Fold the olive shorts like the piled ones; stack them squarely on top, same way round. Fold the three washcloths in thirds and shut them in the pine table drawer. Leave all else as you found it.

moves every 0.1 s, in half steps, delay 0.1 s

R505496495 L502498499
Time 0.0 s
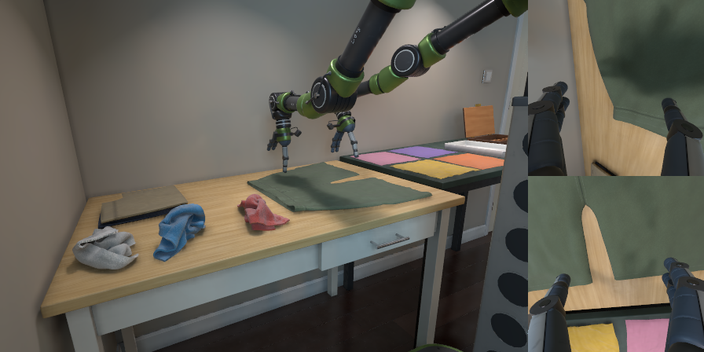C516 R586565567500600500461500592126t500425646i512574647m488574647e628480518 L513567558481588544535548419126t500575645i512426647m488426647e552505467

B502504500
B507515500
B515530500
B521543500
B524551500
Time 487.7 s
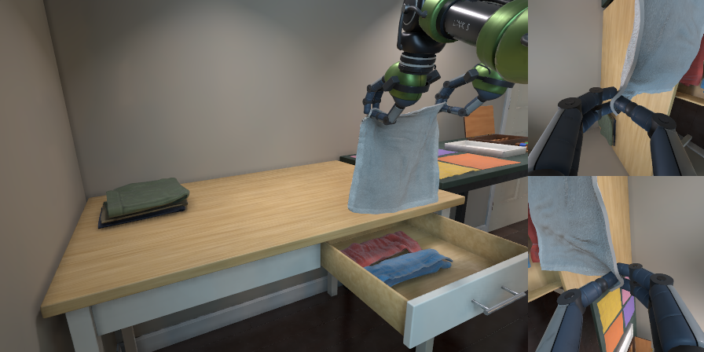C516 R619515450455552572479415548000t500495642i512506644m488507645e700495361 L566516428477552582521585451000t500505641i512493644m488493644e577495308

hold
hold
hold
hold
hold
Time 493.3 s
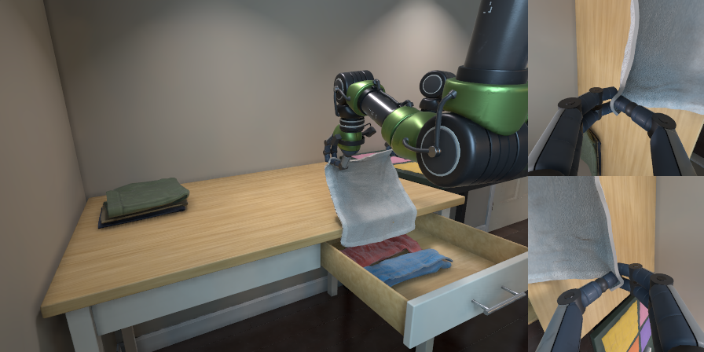C516 R603553488460567563474426562000t500495642i512506644m488507645e668524396 L550553464482567572527574438000t500505641i512493644m488493644e573524354

R488534530489500495500 L488534530489500495500
R488534530489500495500 L488534530489500495500
R488534528487500494500 L488534530487500494500
R488534528485500494500 L488534528487500494500
R488534528485500494500 L488534528485500494500
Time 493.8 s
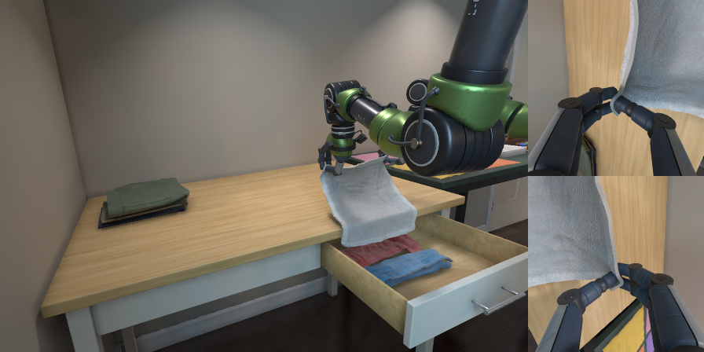C516 R601560494462573557471432567000t500495642i512506644m488507645e663522404 L547560471485573567529568432000t500505641i512493644m488493644e570522363

R488536528483500493500 L489536526483500493500
R489536526483500493500 L488536528483500493500
R489536526481500493500 L489536526481500493500
R489536524479500492500 L489536524482500491500
R491536524480500490500 L490536522480500490500
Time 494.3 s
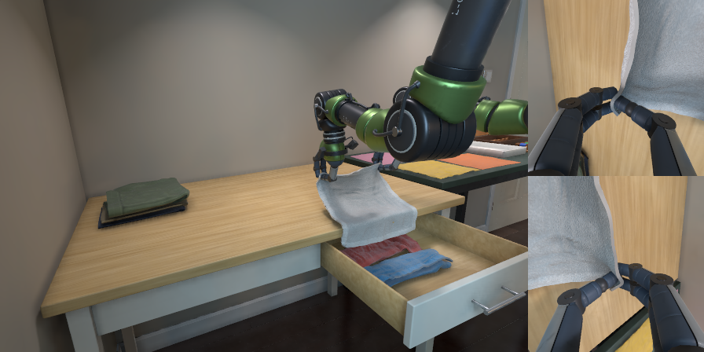C516 R598568500466580549468441575000t500495642i512506644m488507645e657518414 L545567476488580558532559425000t500505641i512493644m488493644e567518374

R492534521482500491500 L490536520482500491500
R493530517484500491500 L493532517481500493500
R495524511485500494500 L495524511485500494500
R496518507488500497500 L498516508489500495500t500483490
R499510504492500498500
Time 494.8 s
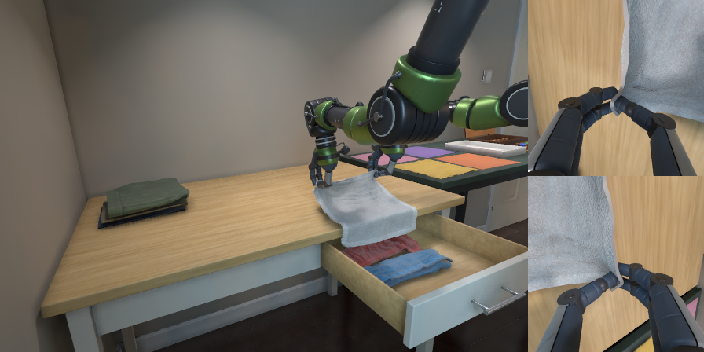C516 R597574504471587539466453581000t500495642i512506644m488507645e652513423 L543574480493587548535547419000t500505641i512493644m488493644e564513384

R500504500 L500504500496500499500
hold
hold
hold
hold
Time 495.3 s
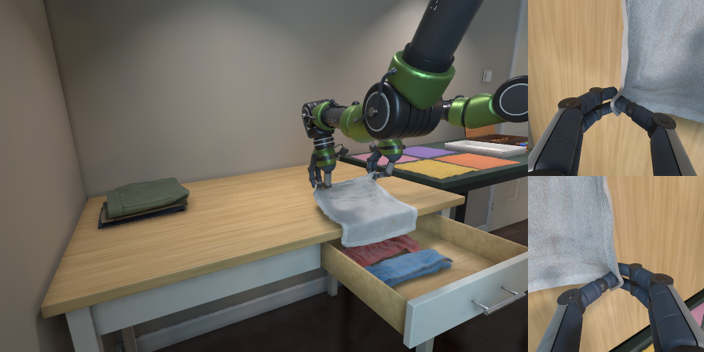C516 R596575504471589536465455582000t500495642i512506644m488507645e652512424 L543575480493589546535545418000t500505641i512493644m488493644e563512385

hold
R499498502 L499498502
R498500506502500501500 L496498505502500501500
R494500513 L493498510
R493500517504500501500 L490500514504500501500
R492498521 L489500518
R492498523504500501500 L489500518504500501500
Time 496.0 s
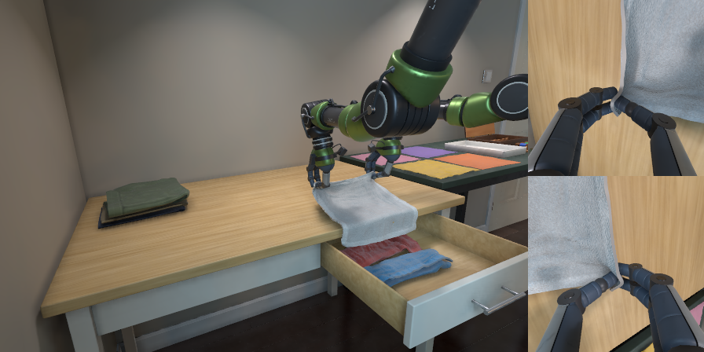C516 R595576507471588538465454582000t500495642i512506644m488507645e651510426 L542575482493588547535547419000t500505641i512493644m488493644e563511387

R490498522503500503500 L489500518504500501500
R490500522503500503500 L488500520
R490500522503500503500 L488500520503500503500
R492500523504500501500 L489500518503500503500
R493500519504500501500 L489498516
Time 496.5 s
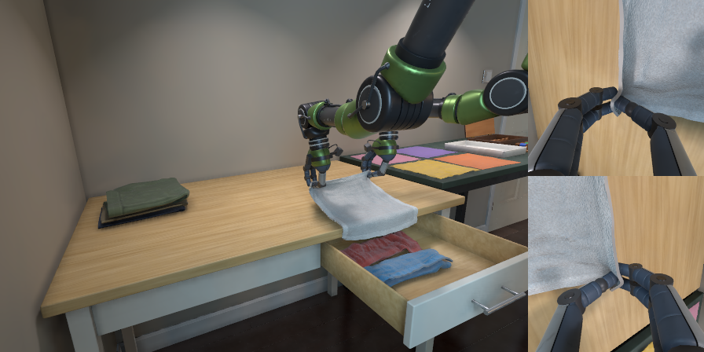C516 R593576511470587539466452581000t500495642i512506644m488507645e649508430 L539576486492587549534549420000t500505641i512493644m488493644e561509390

R494498515 L492498512504500501500
R498498508
hold
R500498500
hold
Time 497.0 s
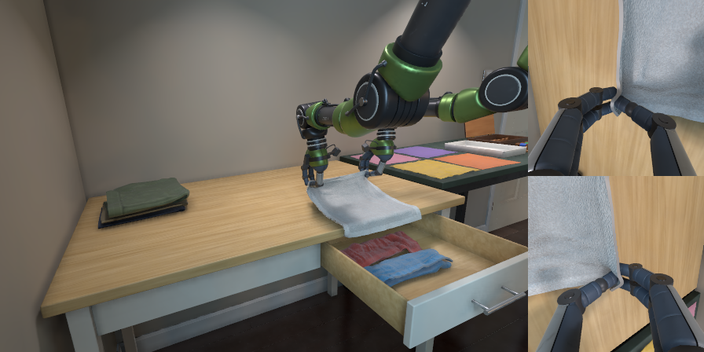C516 R592576514469586541466450580000t500495642i512506644m488507645e648506431 L538576488492586550534550420000t500505641i512493644m488493644e561508391

hold
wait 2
R500498500 L498498501
R499500502 L497500503
R498500506 L495500509
R498502508 L495502511
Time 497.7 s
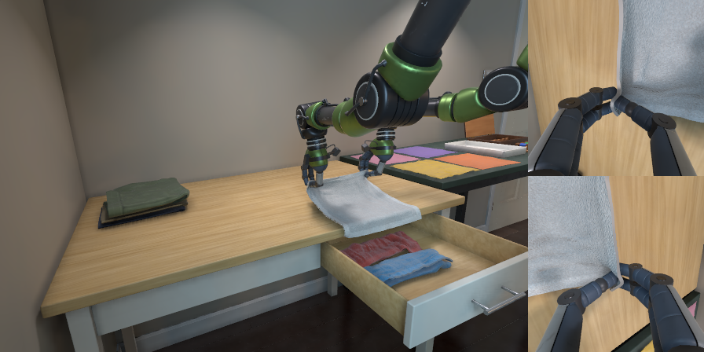C516 R592576514469586541466450580000t500495642i512506644m488507645e647506432 L538576489492586550534550420000t500505641i512493644m488493644e561507392

R497500510 L495502511
L495502509
R500498500 L500500500
R505496491502500501500 L504496493
R507494483 L507494483
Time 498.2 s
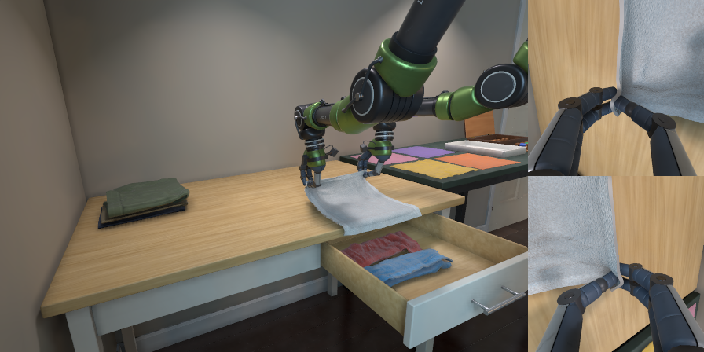C516 R591577515469586541466450580000t500495642i512506644m488507645e647505433 L537576491492586550534550420000t500505641i512493644m488493644e560506394

R511494476 L511492476502500501500
R513492468502500501500 L512490470
R517492463504500501500 L516492465504500501500
R518492459 L517492461505500504500
R518494457506500502500 L518494459
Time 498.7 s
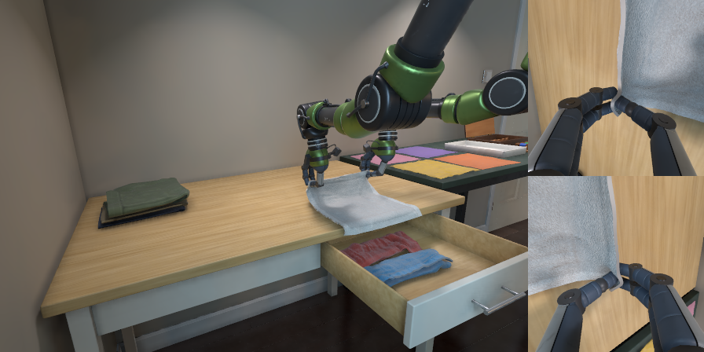C516 R593576511469585542466449579000t500495642i512506644m488507645e650510426 L539575486491585551534551421000t500505641i512493644m488493644e562511387

R518494457505500504500 L518496457505500504500
R518498457507500504500 L518496457508500502500
R518500457509500505500 L519500455510500503500
R518502457509500505500 L519502455510500503500
R519506455511498505500 L518506457511500505500
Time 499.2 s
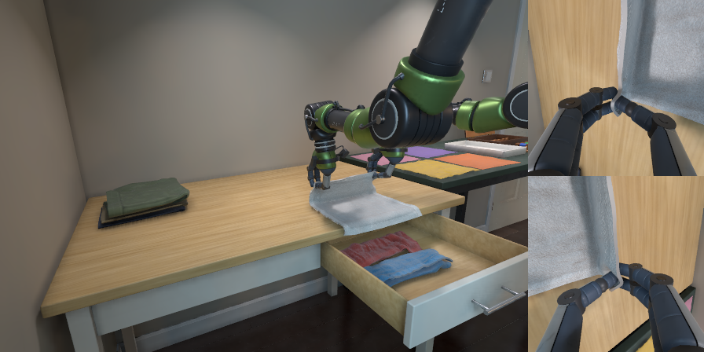C516 R597575503467583546468445577000t500495642i512506644m488507645e656517416 L542575478490583555533555424000t500505641i512493644m488493644e566517376

R518508457511500505500 L518508457511500505500
R518512457513500506500 L518512459513500506500
R518514459513500506500 L518514459513500506500
R518518459513500506500 L517518461515500506500
R517522461515500506500 L517520461515500506500
